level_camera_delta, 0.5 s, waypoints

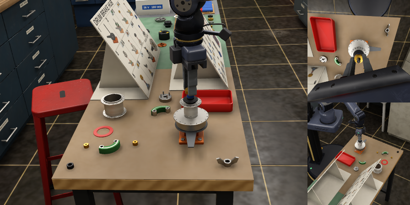R 60 431 847, -1 100 1, 24 1 -97, 24. Camera 573, -3 48 88, 100 7 0

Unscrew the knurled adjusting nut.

R500499500501377499476
